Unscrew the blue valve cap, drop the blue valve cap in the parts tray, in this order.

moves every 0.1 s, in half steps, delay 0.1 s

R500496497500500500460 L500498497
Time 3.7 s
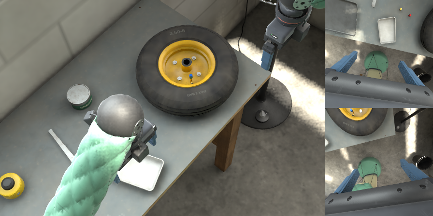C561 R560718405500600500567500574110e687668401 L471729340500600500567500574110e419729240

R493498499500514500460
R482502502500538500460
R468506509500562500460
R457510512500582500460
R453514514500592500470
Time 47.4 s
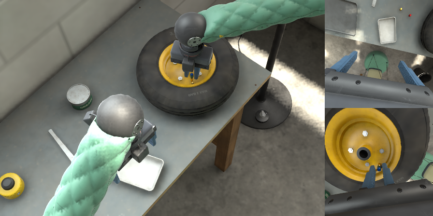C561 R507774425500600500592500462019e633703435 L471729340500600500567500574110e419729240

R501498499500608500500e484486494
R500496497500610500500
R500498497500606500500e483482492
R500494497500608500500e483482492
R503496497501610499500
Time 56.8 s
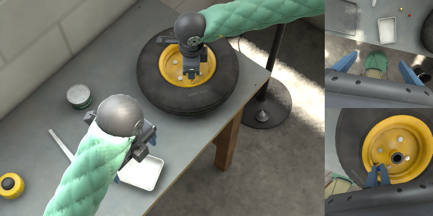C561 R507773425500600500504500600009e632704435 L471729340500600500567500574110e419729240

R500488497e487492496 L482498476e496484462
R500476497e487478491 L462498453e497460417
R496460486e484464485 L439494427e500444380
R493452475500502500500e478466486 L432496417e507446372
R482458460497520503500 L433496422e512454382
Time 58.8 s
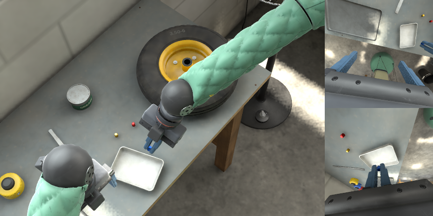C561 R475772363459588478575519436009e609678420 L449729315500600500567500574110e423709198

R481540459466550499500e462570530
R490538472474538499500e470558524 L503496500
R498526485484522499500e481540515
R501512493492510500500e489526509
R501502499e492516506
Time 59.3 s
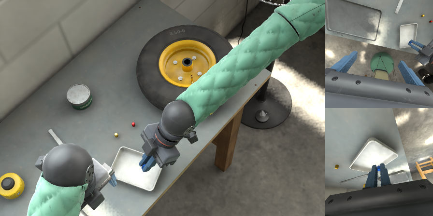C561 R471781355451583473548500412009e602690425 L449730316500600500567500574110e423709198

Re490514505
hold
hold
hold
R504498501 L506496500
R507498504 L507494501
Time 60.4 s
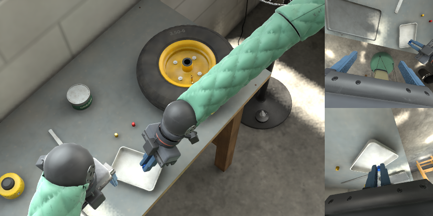C561 R472782356451583473548500412009e603691426 L450729316500600500567500574110e423709198

R496534502e478540513
R497528500e481538512
R500518500501500501500e484530509
R501512499e486524506
Re490518505
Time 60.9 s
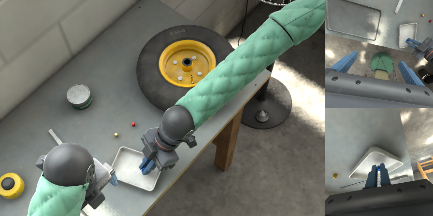C561 R470789356451583473548499412009e600696428 L450729316500600500567500574110e423709198

hold
hold
hold
R503498500500500500521
hold
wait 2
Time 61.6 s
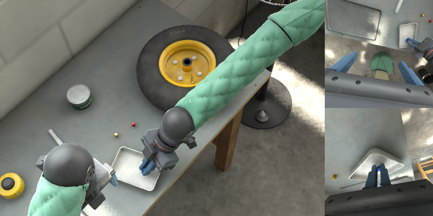C561 R470790356451583473548500412009e600697428 L450729316500600500567500574110e423709198

hold
hold
R504486501
R510466504
R515444508
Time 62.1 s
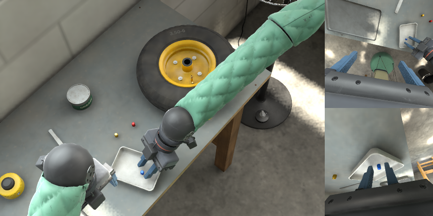C561 R470789356451583473548500412030e600697428 L450729316500600500567500574110e423709198

R519426509e531492504
R519418509e533494505
R520414510e534492504
R519424509e528492501
R516436506e521496500
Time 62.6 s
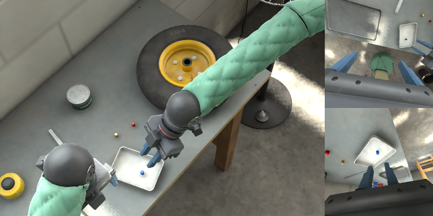C561 R474771358451583474548500412030e610692428 L450729316500600500567500574110e423709198

R510456504
R506476503
hold
hold
hold
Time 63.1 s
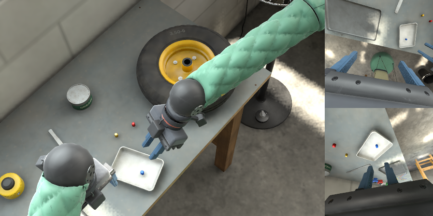C561 R476762359451583474548500412030e615690428 L450729316500600500567500574110e423709198

hold
hold
hold
hold
R503498500
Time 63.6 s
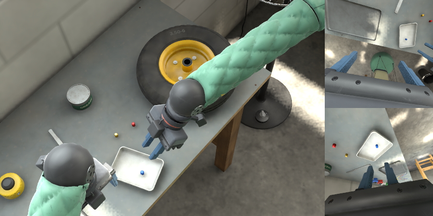C561 R476762359451583474548500412030e615690428 L450729316500600500567500574110e423709198

hold
hold
hold
hold
hold
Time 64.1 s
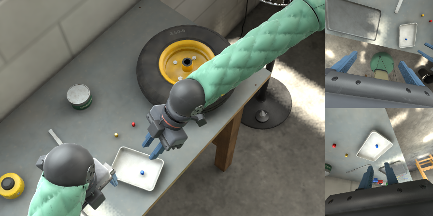C561 R476762359451583474548500412030e615690428 L450729316500600500567500574110e423709198

done
